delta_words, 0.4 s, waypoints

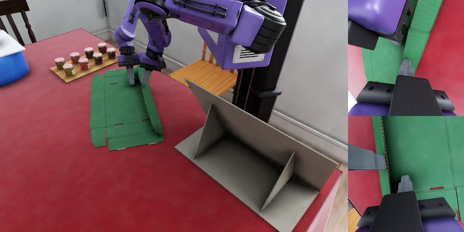R -192 630 962, 11 89 -45, -96 -2 -27, 0. L -131 601 923, -37 92 -10, 89 38 25, 0. Base. Camera 649, 0 66 75, 100 0 0

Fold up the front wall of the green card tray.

R right 3 down 7 away 1 tipright 1 L left 16 down 18 near 6 tipleft 1 B500500500
